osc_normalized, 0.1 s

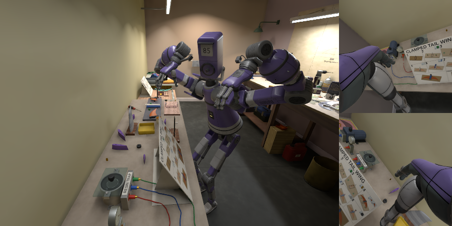R 420 0 465, 0 0 -100, 100 0 0, 96, tips 15 -12 123, 24 105 124, 6 106 125, -10 41 66. L 349 379 474, 0 0 -100, -100 0 0, 96, tips 15 12 123, 21 -106 124, 4 -106 125, -13 -107 122. Base. Camera 838 776 698, -44 -79 -42, -88 48 1

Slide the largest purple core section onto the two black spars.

[0.055, -0.068, -0.076, -0.016, -0.010, 0.000, -0.89, 0.000, 0.031, 0.000, 0.000, -0.037, 0.000, 0.000, -0.037, 0.000, 0.000, 0.000, 0.000, 0.000, 0.000, 0.000, 0.000, 0.000, 0.000, -1.00, 0.000, 0.000, 0.000, 0.000, 0.000, 0.000, 0.000, 0.000, 0.000, 0.000, 0.000, 0.000, 0.000, 0.000, 0.000]
